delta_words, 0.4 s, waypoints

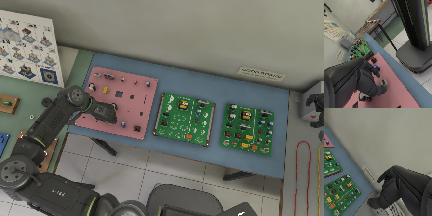R 399 652 206, 0 100 0, -4 0 100, 29, tips 13 10 104, 12 68 105, 6 37 63, -8 34 56, -18 32 50. L -209 966 274, 0 100 0, -98 0 22, 14, tips 13 -20 105, 13 -58 105, 5 -36 62, -9 -34 55, -18 -32 50. Base. Camera 1009, 0 95 32, 100 0 0

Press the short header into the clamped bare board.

R near 1 open 1t500499500i500500500m500500500r500500499l500500500 L down 14 cw 1 close 7t500494500i500504501m500500500r500499499l500500500 B500500500
